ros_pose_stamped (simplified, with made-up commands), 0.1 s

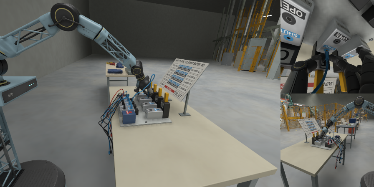R 999 123 962, 46 34 -82, -52 85 7, 6, tips 0 -16 175, 30 95 176, 0 13 177, -30 108 170. Base. Camera 681 -839 1309, 24 92 -32, 97 -23 5
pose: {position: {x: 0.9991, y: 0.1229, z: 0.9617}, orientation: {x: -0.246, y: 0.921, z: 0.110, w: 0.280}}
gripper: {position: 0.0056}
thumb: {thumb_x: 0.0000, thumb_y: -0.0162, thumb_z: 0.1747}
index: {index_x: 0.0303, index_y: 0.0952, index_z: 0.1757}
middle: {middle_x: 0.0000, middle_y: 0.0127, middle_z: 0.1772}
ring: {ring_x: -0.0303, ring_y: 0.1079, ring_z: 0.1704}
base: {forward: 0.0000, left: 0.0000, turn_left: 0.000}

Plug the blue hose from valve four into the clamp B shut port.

pose: {position: {x: 0.9989, y: 0.1228, z: 0.9558}, orientation: {x: -0.247, y: 0.922, z: 0.110, w: 0.278}}
gripper: {position: 0.0000}
thumb: {thumb_x: 0.0000, thumb_y: 0.0142, thumb_z: 0.1576}
index: {index_x: 0.0303, index_y: 0.0949, index_z: 0.1759}
middle: {middle_x: 0.0000, middle_y: -0.0336, middle_z: 0.1460}
ring: {ring_x: -0.0303, ring_y: 0.1078, ring_z: 0.1704}
base: {forward: -0.0001, left: 0.0000, turn_left: 0.000}
